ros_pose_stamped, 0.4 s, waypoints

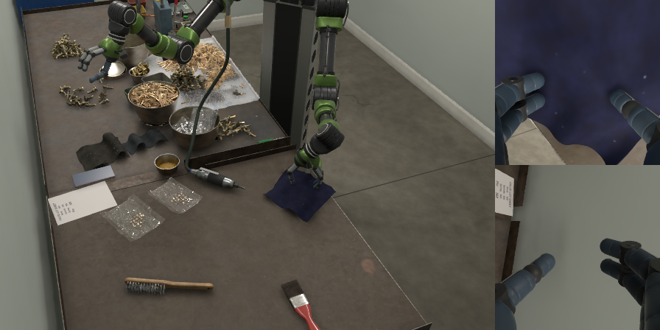R 826 -408 402, 89 -22 -39, 38 -9 92, 45, tips 0 -32 145, 12 31 146, -12 31 146. L 626 339 18, 0 1 -100, 27 -96 -1, 66, tips 0 42 146, 12 -41 146, -12 -41 146. Camera 2031 684 1286, -71 -29 -64, -40 92 2
right_pose: {position: {x: 0.8262, y: -0.4080, z: 0.4017}, orientation: {x: 0.657, y: 0.514, z: 0.338, w: 0.435}}
right_gripper: {position: 0.0454}
right_thumb: {thumb_x: 0.0000, thumb_y: -0.0317, thumb_z: 0.1454}
right_index: {index_x: 0.0115, index_y: 0.0308, index_z: 0.1464}
right_middle: {middle_x: -0.0115, middle_y: 0.0308, middle_z: 0.1464}
left_pose: {position: {x: 0.6260, y: 0.3390, z: 0.0176}, orientation: {x: -0.991, y: -0.134, z: -0.003, w: 0.007}}
left_gripper: {position: 0.0663}
left_thumb: {thumb_x: 0.0000, thumb_y: 0.0424, thumb_z: 0.1456}
left_index: {index_x: 0.0115, index_y: -0.0410, index_z: 0.1460}
left_middle: {middle_x: -0.0115, middle_y: -0.0410, middle_z: 0.1460}

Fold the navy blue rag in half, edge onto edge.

right_pose: {position: {x: 0.8265, y: -0.4079, z: 0.4016}, orientation: {x: 0.657, y: 0.514, z: 0.338, w: 0.435}}
right_gripper: {position: 0.0457}
right_thumb: {thumb_x: 0.0000, thumb_y: -0.0318, thumb_z: 0.1454}
right_index: {index_x: 0.0115, index_y: 0.0305, index_z: 0.1466}
right_middle: {middle_x: -0.0115, middle_y: 0.0305, middle_z: 0.1466}
left_pose: {position: {x: 0.6240, y: 0.3404, z: 0.0167}, orientation: {x: -0.990, y: -0.141, z: 0.003, w: 0.007}}
left_thumb: {thumb_x: 0.0000, thumb_y: 0.0429, thumb_z: 0.1454}
left_index: {index_x: 0.0115, index_y: -0.0412, index_z: 0.1470}
left_middle: {middle_x: -0.0115, middle_y: -0.0412, middle_z: 0.1470}
